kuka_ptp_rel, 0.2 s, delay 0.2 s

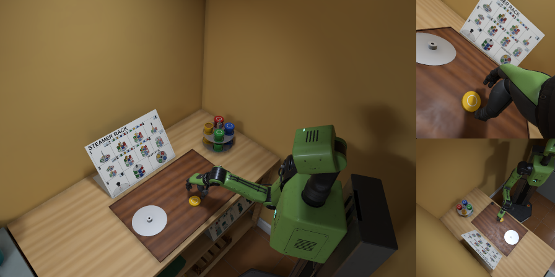R joints 1 18 119 -87 30, 466 -271 79, 0 0 -100, 90 -43 0, 68, tips 15 5 124, 24 88 126, 6 89 125, -10 40 66. Torso joints 719. Base. Camera 262 567 1259, 14 -71 -69, -97 -23 4

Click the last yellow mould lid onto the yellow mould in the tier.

PTP_REL {A1 0.37, A2 -0.35, A3 -0.20, A4 -0.59, A5 -0.28}
GRIP(68.0)
